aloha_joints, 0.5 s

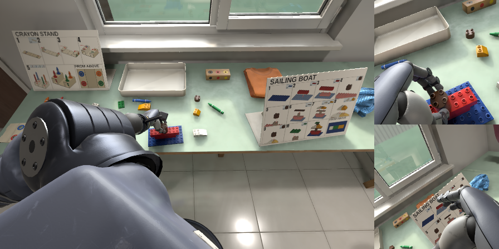R joints 47 26 -18 126 -124 83 -102, 500 -46 1236, 4 85 -53, 100 -2 3, 96, tips 15 -12 123, 21 106 124, 4 106 125, -13 107 122, -28 104 102. L joints -50 33 24 126 11 -48 76, 307 448 830, 29 -19 -94, -59 -81 -1, 29, tips 16 -27 123, 24 -71 125, 6 -71 125, -10 -43 56, -22 -42 51. Torso joints 753. Base. Head 49 54. Camera 98 54 1455, 38 44 -81, 75 -66 0
[-0.872, 0.570, 0.417, 2.198, 0.191, -0.843, 1.318, 0.31, 0.016, -0.027, 0.123, 0.024, -0.071, 0.125, 0.006, -0.071, 0.125, -0.010, -0.043, 0.056, -0.022, -0.042, 0.051, 0.817, 0.449, -0.317, 2.201, -2.158, 1.452, -1.779, 1.00, 0.015, -0.012, 0.123, 0.021, 0.106, 0.124, 0.004, 0.106, 0.125, -0.013, 0.107, 0.122, -0.028, 0.104, 0.102, 0.753, 0.000, 0.000, 0.000, 0.849, 0.951]

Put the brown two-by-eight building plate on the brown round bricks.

[-0.927, 0.618, 0.500, 2.292, 0.261, -0.916, 1.338, 0.39, 0.015, -0.021, 0.124, 0.024, -0.074, 0.125, 0.006, -0.073, 0.124, -0.010, -0.040, 0.062, -0.021, -0.040, 0.056, 0.816, 0.449, -0.317, 2.201, -2.158, 1.452, -1.779, 1.00, 0.015, -0.012, 0.123, 0.021, 0.106, 0.124, 0.004, 0.106, 0.125, -0.013, 0.107, 0.122, -0.028, 0.104, 0.102, 0.753, 0.000, 0.000, 0.000, 0.849, 0.951]
